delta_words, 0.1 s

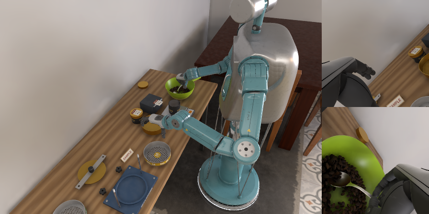R 100 1000 1404, 15 93 33, -70 -14 70, 0, tips 18 37 106, 19 55 109, 6 35 89. L -84 829 793, -25 95 16, 80 30 -52, 96, tips 15 12 123, 21 -106 124, 4 -106 125. Base. Camera 1076, -4 65 76, 100 6 0

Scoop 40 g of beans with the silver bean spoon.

R right 2 down 5 away 2 tipnear 6 tipleft 8 open 1t500502499i500498499m499500501 L right 0 B500500500
